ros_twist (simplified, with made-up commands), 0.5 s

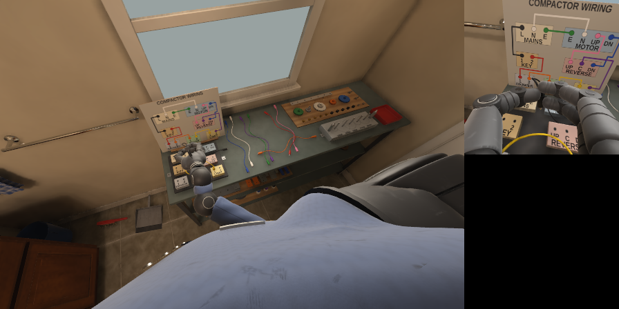R 638 28 1026, 90 11 -43, 13 -99 1, 0, tips 0 -13 159, 15 3 160, -15 13 161. Base. Head -19 58. Camera 118 -28 1733, 50 -17 -85, -33 -94 0

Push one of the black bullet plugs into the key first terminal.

twist: {linear: {x: 0.000, y: 0.130, z: -0.082}, angular: {x: 0.03, y: -0.04, z: -0.04}}
gripper: {position: 0.000}
thumb: {thumb_x: 0.000, thumb_y: 0.002, thumb_z: -0.002}
index: {index_x: 0.000, index_y: -0.001, index_z: -0.002}
middle: {middle_x: 0.000, middle_y: -0.003, middle_z: -0.003}
cmd_vel: {linear: {x: 0.000, y: 0.000}, angular: {z: 0.000}}
head: {pan: 0.00, tilt: 0.00}
